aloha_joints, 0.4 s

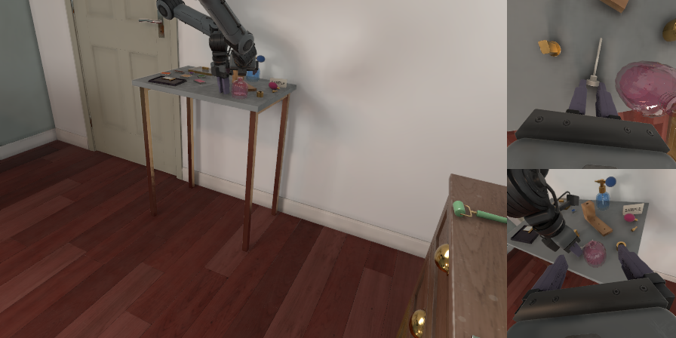R joints 57 26 -106 77 -8 22 -132, 448 57 937, 0 88 -47, 100 0 0, 94. L joints 12 26 -43 87 -55 -68 -45, 382 175 819, 13 11 -98, 63 -77 0, 21. Torso joints 598. Base. Camera 388 -1395 1245, 8 88 -46, 100 -6 6
[0.217, 0.452, -0.754, 1.526, -0.954, -1.195, -0.785, 0.22, 0.990, 0.458, -1.854, 1.338, -0.136, 0.392, -2.309, 1.00, 0.598, 0.000, 0.000, 0.000]

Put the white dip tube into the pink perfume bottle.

[0.150, 0.438, -0.619, 1.641, -1.079, -1.253, -0.678, 0.16, 0.989, 0.458, -1.854, 1.338, -0.135, 0.391, -2.308, 1.00, 0.598, 0.000, 0.000, 0.000]
